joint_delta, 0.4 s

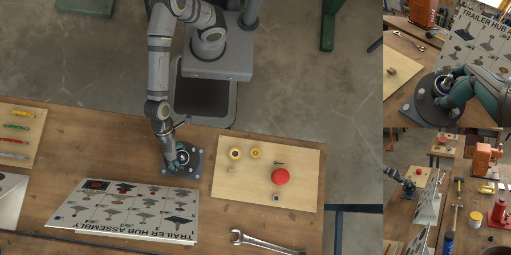R joints 74 30 63 106 7 26 -15, 534 -62 92, 4 41 -91, 100 -8 1, 51, tips 12 11 105, 19 75 107, 5 74 106. Torso joints 503. Base. Camera 685 -26 1172, -23 -1 -97, -8 100 1

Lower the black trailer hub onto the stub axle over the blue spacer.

R500502500504500495498505t500498500i500503500m500503500 B500500500
